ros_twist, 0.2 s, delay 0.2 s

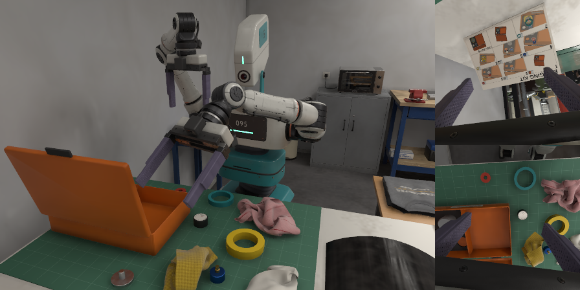R 360 -99 389, 0 0 -100, 4 100 0, 128. L 790 129 333, 81 -13 -58, 16 99 0, 128. Base. Camera 1226 493 629, -82 -46 -34, -48 88 -1

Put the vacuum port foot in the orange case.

right_twist: {linear: {x: 0.001, y: 0.002, z: 0.000}, angular: {x: 0.00, y: 0.00, z: 0.00}}
right_gripper: {position: 0.128}
left_twist: {linear: {x: -0.031, y: 0.136, z: 0.000}, angular: {x: -0.01, y: -0.01, z: 0.15}}
left_gripper: {position: 0.128}
cmd_vel: {linear: {x: 0.000, y: 0.000}, angular: {z: -0.17}}
